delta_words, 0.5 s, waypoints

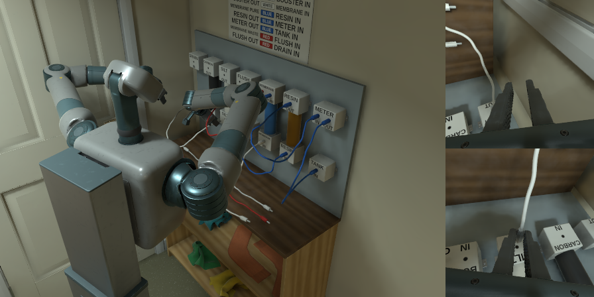R -51 823 1592, 32 70 63, -59 -38 72, 14. L -314 766 1728, 11 73 68, -77 -37 52, 24. Base. Camera 1042, -1 52 85, 100 2 0

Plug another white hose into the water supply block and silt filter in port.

R right 8 away 6 close 14 L left 64 down 1 near 26 ccw 11 B500500500
